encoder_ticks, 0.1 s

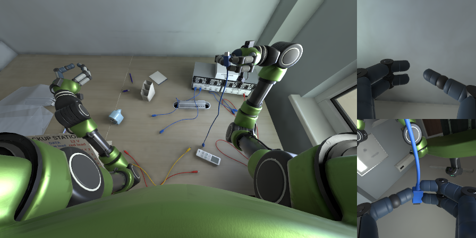R joints 18 32 122 106 -100 -90, 393 -133 1311, -59 77 24, -69 -64 35, 9, tips 0 -12 128, 12 12 129, -12 14 130. L joints 35 0 141 1 -41 -91, 542 433 1193, 99 -10 13, 9 99 11, 20, tips 0 19 130, 12 -18 131, -12 -18 130. Torso joints 549. Base. Head 0 62. Camera 98 0 1535, 47 0 -88, 0 -100 0
2254,2411,3437,3254,909,1019,9,0,-12,128,12,12,129,-12,14,130,2448,2050,3647,2057,1584,1016,20,0,19,130,12,-18,131,-12,-18,130,549,0,0,2048,2048,2753

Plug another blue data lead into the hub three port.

2250,2300,3359,3243,900,1021,0,0,-4,123,12,6,126,-12,5,126,2447,2050,3647,2055,1585,1017,20,0,19,130,12,-18,131,-12,-18,130,549,0,0,2048,2046,2753
